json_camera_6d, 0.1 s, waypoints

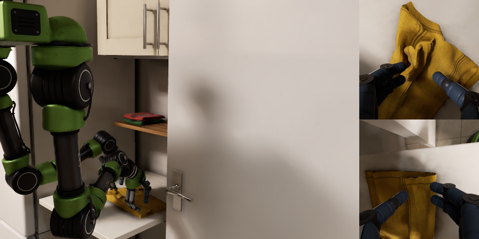R -156 339 1420, 16 92 35, -65 36 -67, 34, tips 0 -26 146, 12 25 146, -12 25 146. L -281 294 1593, 1 97 23, 42 -22 88, 42, tips 0 30 145, 12 -29 147, -12 -29 147. Camera 1492, 2 -99 -17
{"right": {"position": [-0.156, 0.339, 1.420], "rotation": [0.747, 0.122, -0.654, -0.646, 0.364, -0.671], "gripper": 0.034, "thumb": [0.000, -0.026, 0.146], "index": [0.012, 0.025, 0.146], "middle": [-0.012, 0.025, 0.146]}, "left": {"position": [-0.281, 0.294, 1.593], "rotation": [-0.905, -0.085, 0.416, 0.424, -0.215, 0.880], "gripper": 0.042, "thumb": [0.000, 0.030, 0.145], "index": [0.012, -0.029, 0.147], "middle": [-0.012, -0.029, 0.147]}}

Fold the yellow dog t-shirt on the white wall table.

{"right": {"position": [-0.156, 0.339, 1.421], "rotation": [0.747, 0.123, -0.653, -0.647, 0.364, -0.671], "gripper": 0.034, "thumb": [0.000, -0.026, 0.146], "index": [0.012, 0.026, 0.146], "middle": [-0.012, 0.026, 0.146]}, "left": {"position": [-0.279, 0.293, 1.595], "rotation": [-0.913, -0.088, 0.399, 0.408, -0.149, 0.901], "gripper": 0.043, "thumb": [0.000, 0.031, 0.145], "index": [0.012, -0.029, 0.147], "middle": [-0.012, -0.030, 0.147]}}
